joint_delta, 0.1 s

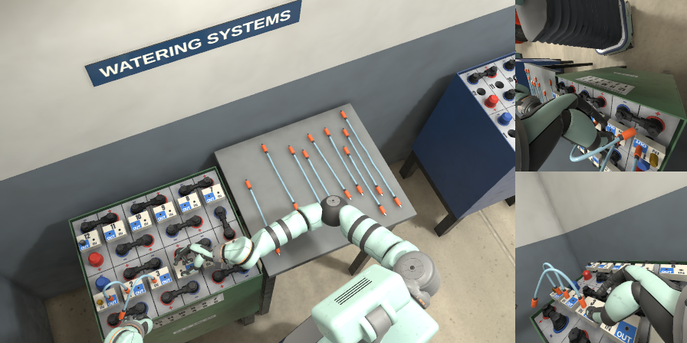R joints 75 18 -69 89 28 -47 144, 521 206 964, 1 89 -46, 100 -2 -1, 14, tips 13 21 104, 12 58 105, 6 36 62. L joints 28 96 -20 111 122 -66 -91, 483 393 982, 72 17 -67, 31 78 54, 4, tips 13 -27 104, 13 -51 105, 5 -37 63. Torso joints 229. Base. Camera 95 301 2394, 33 -29 -90, -63 -78 2

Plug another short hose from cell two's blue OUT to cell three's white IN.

R500500500501500499500499t500500500i501501500m500500499 L547462473482476457530501t500500501i500499500m500500500 B500500500
